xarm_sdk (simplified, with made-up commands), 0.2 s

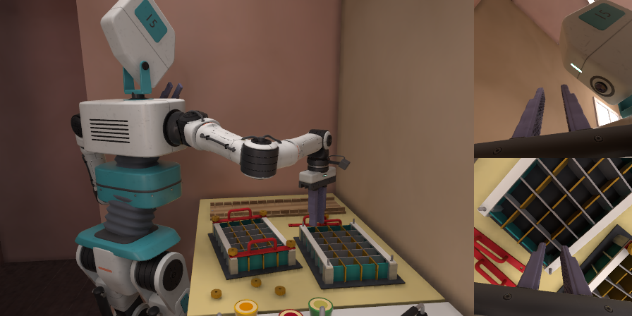R 213 -575 908, 0 0 -100, -95 33 0, 27. L 233 -26 1330, -14 -65 74, -92 36 14, 30. Base. Camera -838 -883 1347, 85 48 -21, 48 -87 -3
right.set_servo_cartesian([213.5, -574.5, 908.3, 179.8, 0.2, -109.0])
right.set_gripper_position(181)
left.set_servo_cartesian([232.9, -26.4, 1329.5, 10.4, -40.8, 61.9])
left.set_gripper_position(200)
base.move(0.0, 0.0, 0.0)

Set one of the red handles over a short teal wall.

right.set_servo_cartesian([245.3, -563.5, 909.0, 179.8, 0.2, -100.2])
left.set_servo_cartesian([233.0, -26.4, 1329.5, 10.4, -40.8, 61.9])
